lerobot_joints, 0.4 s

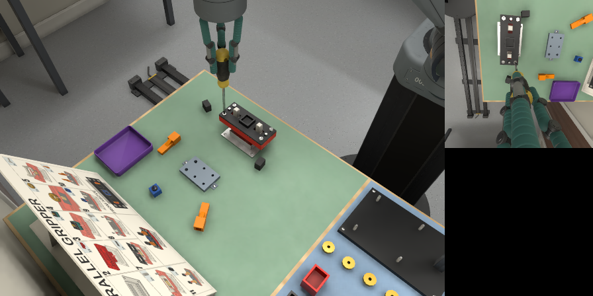R joints -10 76 38 72 -23 83 134, 397 -366 235, 1 1 -100, 69 73 1, 31. Torso joints 755. Base. Camera 840 80 809, -40 -41 -82, -69 72 -3
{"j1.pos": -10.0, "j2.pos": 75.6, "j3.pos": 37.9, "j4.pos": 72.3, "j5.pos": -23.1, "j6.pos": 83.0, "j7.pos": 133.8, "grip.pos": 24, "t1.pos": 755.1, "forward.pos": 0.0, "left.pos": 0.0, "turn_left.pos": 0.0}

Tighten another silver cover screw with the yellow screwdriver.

{"j1.pos": -7.8, "j2.pos": 72.5, "j3.pos": 35.4, "j4.pos": 73.0, "j5.pos": -24.3, "j6.pos": 85.3, "j7.pos": 119.5, "grip.pos": 17, "t1.pos": 755.0, "forward.pos": 0.0, "left.pos": 0.0, "turn_left.pos": 0.0}
